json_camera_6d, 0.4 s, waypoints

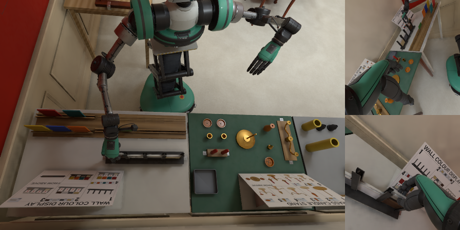R -275 195 923, -12 39 91, -2 92 -40, 8, tips 15 35 124, 23 57 125, 6 58 125, -10 42 56, -22 42 51. L 435 -269 981, -11 35 93, 63 -70 34, 90, tips 15 6 125, 21 -99 125, 4 -99 125, -12 -100 122, -28 -100 105. Base. Camera 1083, 10 -35 -93
{"right": {"position": [-0.275, 0.195, 0.923], "rotation": [0.992, 0.071, 0.103, -0.025, 0.916, -0.399], "gripper": 0.008, "thumb": [0.015, 0.035, 0.124], "index": [0.023, 0.057, 0.125], "middle": [0.006, 0.058, 0.125], "ring": [-0.010, 0.042, 0.056], "little": [-0.022, 0.042, 0.051]}, "left": {"position": [0.435, -0.269, 0.981], "rotation": [-0.768, -0.624, 0.145, 0.631, -0.698, 0.338], "gripper": 0.090, "thumb": [0.015, 0.006, 0.125], "index": [0.021, -0.099, 0.125], "middle": [0.004, -0.099, 0.125], "ring": [-0.012, -0.100, 0.122], "little": [-0.028, -0.100, 0.105]}, "base": [0.000, 0.000, 0.000]}

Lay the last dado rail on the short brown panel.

{"right": {"position": [-0.276, 0.197, 0.928], "rotation": [0.992, 0.072, 0.103, -0.025, 0.916, -0.400], "gripper": 0.000, "thumb": [0.017, 0.052, 0.118], "index": [0.022, 0.049, 0.122], "middle": [0.006, 0.051, 0.121], "ring": [-0.010, 0.042, 0.056], "little": [-0.021, 0.041, 0.052]}, "left": {"position": [0.435, -0.269, 0.981], "rotation": [-0.768, -0.624, 0.145, 0.631, -0.698, 0.338], "gripper": 0.090, "thumb": [0.015, 0.006, 0.125], "index": [0.021, -0.099, 0.125], "middle": [0.004, -0.099, 0.125], "ring": [-0.013, -0.100, 0.122], "little": [-0.028, -0.100, 0.105]}, "base": [0.000, 0.000, 0.000]}
